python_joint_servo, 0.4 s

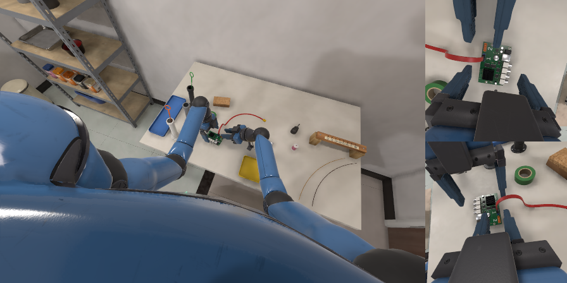R joints -18 17 67 50 -62 -75, 546 94 70, 17 77 -62, 98 -22 0, 30. L joints 1 18 77 14 -98 -102, 531 171 57, -6 -25 -97, -98 21 0, 94. Torso joints 754. Camera 91 20 860, 43 14 -89, 31 -95 0
right.servo_j([-0.313, 0.290, 1.168, 0.873, -1.088, -1.315])
right.gripper.move(0.030)
left.servo_j([0.024, 0.306, 1.346, 0.253, -1.714, -1.780])
left.gripper.move(0.094)
torso.move(0.754)

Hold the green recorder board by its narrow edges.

left.servo_j([0.021, 0.313, 1.231, 0.250, -1.607, -1.805])
